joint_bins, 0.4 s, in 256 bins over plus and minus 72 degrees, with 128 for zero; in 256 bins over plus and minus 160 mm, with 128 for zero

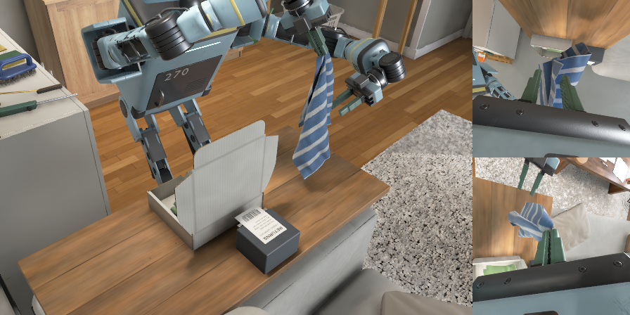R joints 145 -2 -72 55 92 -86 124, 599 98 424, 37 38 -85, 78 37 50, 2. L joints 106 45 -64 65 136 -89 -79, 592 226 204, -16 -87 -46, 98 -18 -1, 32. Torso joints 343. Base. Camera 1263 -703 866, -61 49 -62, 61 79 3

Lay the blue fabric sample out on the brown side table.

128 128 128 128 128 128 128 0 129 114 128 109 128 118 118 75 128 128 128 128
